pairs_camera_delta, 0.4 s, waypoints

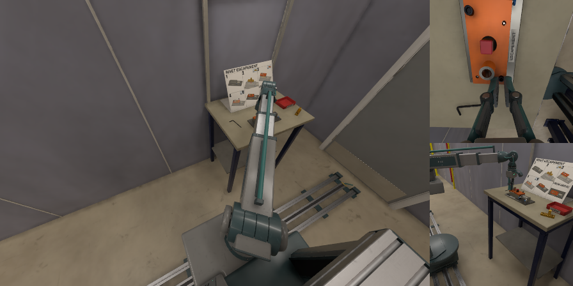R 295 -163 972, 0 64 77, 51 66 -55, 9. Base. Camera 1558, 0 -64 -77

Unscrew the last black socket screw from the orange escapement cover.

position x=+7 y=+3 z=-2 rotation rx=+0.0 ry=-38.8 rz=-46.7 grip=-3 | base forward=+0 left=+0 turn_left=+0.0
